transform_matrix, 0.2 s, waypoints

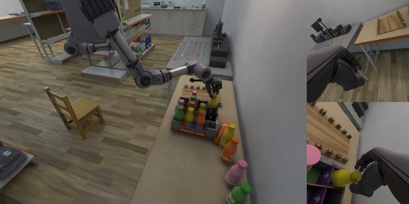R 617 -327 946, 21 -35 -91, 87 50 1, 40, tips 15 19 124, 23 74 125, 5 75 125, -12 41 60, -27 39 54. L 267 276 965, 5 -11 -99, -100 3 -5, 20, tips 15 -29 124, 22 -64 125, 5 -65 125, -11 -41 66, -27 -38 60. Base. Camera 1 -901 1496, 27 74 -62, 93 -36 -2
right matrix: -0.455 0.866 0.208 0.617 0.792 0.501 -0.350 -0.327 -0.407 0.006 -0.913 0.946; gripper: 0.040; thumb: 0.015 0.019 0.124; index: 0.023 0.074 0.125; middle: 0.005 0.075 0.125; ring: -0.012 0.041 0.060; little: -0.027 0.039 0.054
left matrix: -0.038 -0.998 0.048 0.267 -0.993 0.033 -0.109 0.276 0.107 -0.052 -0.993 0.965; gripper: 0.020; thumb: 0.015 -0.029 0.124; index: 0.022 -0.064 0.125; middle: 0.005 -0.065 0.125; ring: -0.011 -0.041 0.066; little: -0.027 -0.038 0.060
base: 0.000 0.000 0.000

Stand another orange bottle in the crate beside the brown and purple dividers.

right matrix: -0.454 0.866 0.212 0.617 0.795 0.501 -0.343 -0.327 -0.402 0.013 -0.915 0.953; gripper: 0.039; thumb: 0.015 0.020 0.124; index: 0.023 0.074 0.126; middle: 0.005 0.074 0.125; ring: -0.012 0.040 0.065; little: -0.027 0.038 0.058
left matrix: -0.038 -0.998 0.048 0.268 -0.993 0.033 -0.109 0.276 0.107 -0.052 -0.993 0.965; gripper: 0.021; index: 0.022 -0.065 0.125
